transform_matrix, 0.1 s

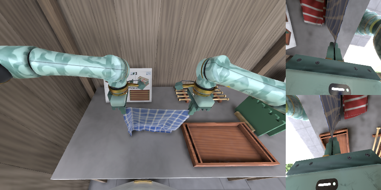R 380 -219 305, -4 0 -100, 100 0 -4, 2. L 383 88 306, -3 1 -100, -100 0 3, 2. Base. Head 0 44. Camera 117 0 665, 72 0 -69, 0 -100 0
right matrix: 0.004 0.999 -0.037 0.380 1.000 -0.004 -0.001 -0.219 -0.001 -0.037 -0.999 0.305; gripper: 0.002
left matrix: -0.003 -1.000 -0.026 0.383 -1.000 0.002 0.006 0.088 -0.006 0.026 -1.000 0.306; gripper: 0.002
base: 0.000 0.000 0.000
head: 0.000 0.767

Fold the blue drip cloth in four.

right matrix: 0.004 0.993 -0.116 0.339 1.000 -0.004 0.000 -0.219 -0.001 -0.116 -0.993 0.294; gripper: 0.000
left matrix: -0.003 -0.994 -0.105 0.343 -1.000 0.002 0.006 0.088 -0.006 0.105 -0.994 0.294; gripper: 0.000
